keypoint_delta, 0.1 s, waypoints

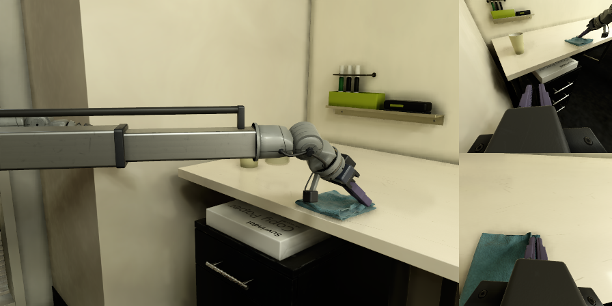R 309 304 857, 67 66 36, 48 0 -88, 2. L -292 244 1085, 89 41 21, 23 0 -97, 14. Camera 1068, 0 22 98, 100 0 0

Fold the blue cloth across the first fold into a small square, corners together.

R502494502506489508510489500 L500500500
